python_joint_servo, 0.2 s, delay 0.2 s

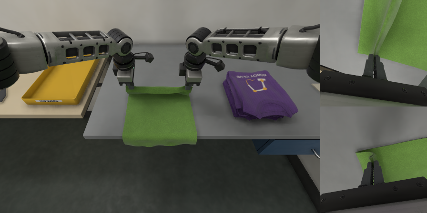R joints 89 18 -108 65 87 -65 139, 590 -111 889, 21 0 -98, -98 0 -21, 4. L joints 87 18 -105 61 85 -66 -43, 599 119 883, 22 0 -98, -98 -1 -22, 4. Torso joints 431. Base. Head 0 49. Camera 118 0 1301, 66 0 -75, 0 -100 0
right.servo_j([1.554, 0.316, -1.880, 1.133, 1.524, -1.131, 2.432])
right.gripper.move(0.004)
left.servo_j([1.510, 0.313, -1.826, 1.073, 1.489, -1.145, -0.753])
left.gripper.move(0.004)
torso.move(0.431)
base.move(0.000, 0.000, 0.000)
head.move(0.001, 0.850)

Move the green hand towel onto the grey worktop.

right.servo_j([1.512, 0.303, -1.871, 1.097, 1.556, -1.158, 2.398])
right.gripper.move(0.000)
left.servo_j([1.471, 0.297, -1.819, 1.035, 1.516, -1.167, -0.785])
left.gripper.move(0.000)
head.move(-0.001, 0.849)
